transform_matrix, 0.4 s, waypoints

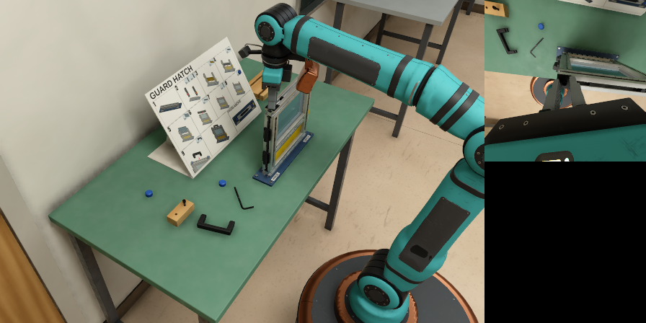R 505 -29 284, 0 0 -100, 39 -92 0, 18. Camera 17 824 977, 41 -60 -68, -82 -57 0
matrix: 0.921 0.389 0.000 0.505 0.389 -0.921 -0.003 -0.029 -0.001 0.003 -1.000 0.284; gripper: 0.018

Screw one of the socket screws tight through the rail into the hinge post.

matrix: 0.169 0.986 0.000 0.505 0.986 -0.169 -0.001 -0.029 -0.001 0.000 -1.000 0.285
